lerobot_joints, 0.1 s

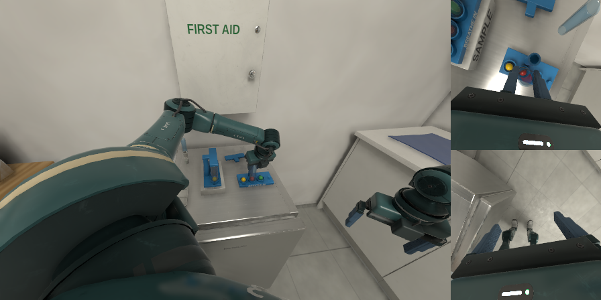R joints 65 11 -60 82 58 -106 40, 512 -32 1005, 8 2 -100, 30 -95 1, 110. L joints 90 56 -108 95 -114 80 -67, 506 385 953, 15 37 -92, 93 -37 1, 29. Torso joints 466. Base. Head 51 36. Camera 85 68 1411, 51 63 -58, 78 -63 0
{"right_j1.pos": 65.5, "right_j2.pos": 11.4, "right_j3.pos": -59.7, "right_j4.pos": 82.1, "right_j5.pos": 57.6, "right_j6.pos": -106.0, "right_j7.pos": 40.5, "right_grip.pos": 100, "left_j1.pos": 90.4, "left_j2.pos": 55.7, "left_j3.pos": -108.3, "left_j4.pos": 94.8, "left_j5.pos": -114.0, "left_j6.pos": 79.9, "left_j7.pos": -66.7, "left_grip.pos": 26, "t1.pos": 466.3, "forward.pos": 0.0, "left.pos": 0.0, "turn_left.pos": 0.0, "pan.pos": 51.0, "tilt.pos": 35.5}

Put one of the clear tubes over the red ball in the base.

{"right_j1.pos": 65.5, "right_j2.pos": 11.4, "right_j3.pos": -59.7, "right_j4.pos": 82.1, "right_j5.pos": 57.6, "right_j6.pos": -105.9, "right_j7.pos": 40.4, "right_grip.pos": 100, "left_j1.pos": 89.5, "left_j2.pos": 55.4, "left_j3.pos": -108.6, "left_j4.pos": 94.3, "left_j5.pos": -114.4, "left_j6.pos": 79.0, "left_j7.pos": -66.4, "left_grip.pos": 21, "t1.pos": 466.3, "forward.pos": 0.0, "left.pos": 0.0, "turn_left.pos": 0.0, "pan.pos": 51.0, "tilt.pos": 35.5}
